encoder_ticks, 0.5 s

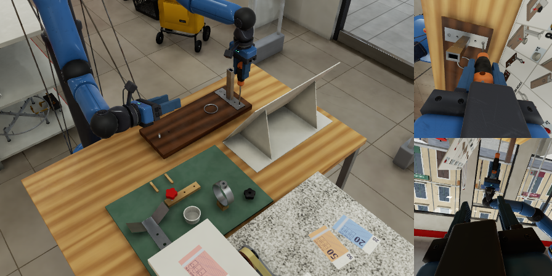R joints 40 22 81 82 -103 80, 559 -340 303, 48 86 -18, -85 40 -35, 56. L joints -19 54 39 -1 -93 81, 678 12 200, 0 1 -100, 88 -47 -1, 33. Torso joints 817. Base. Camera 1000 -1132 1073, -26 64 -72, 93 37 -1
2508,2297,2969,2986,876,2963,56,1831,2657,2495,2039,989,2972,33,817,0,0,2048

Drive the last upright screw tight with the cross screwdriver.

2507,2299,2966,2985,877,2962,56,1831,2668,2458,2039,1013,3033,0,817,0,0,2048
